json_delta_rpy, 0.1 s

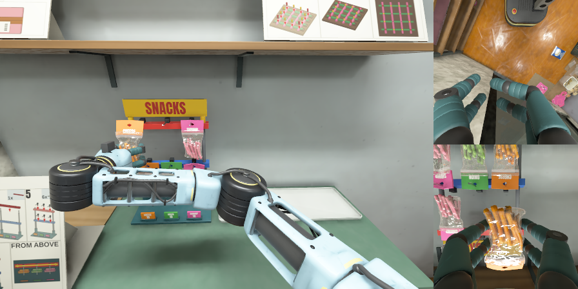R 661 -102 312, 83 -52 -21, 53 85 0, 43, tips 18 -29 132, 19 30 131, -19 30 131, -19 -30 131. L 301 523 207, -10 -1 -100, -100 1 10, 18, tips 19 -15 116, 19 -49 131, -19 -43 131, -19 -7 118. Base. Head -34 24. Camera 130 -49 549, 76 -51 -41, -56 -83 0

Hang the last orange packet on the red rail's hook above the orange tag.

{"right": {"position": {"x": 5.1, "y": -3.8, "z": -1.7}, "grip": 0.36}}
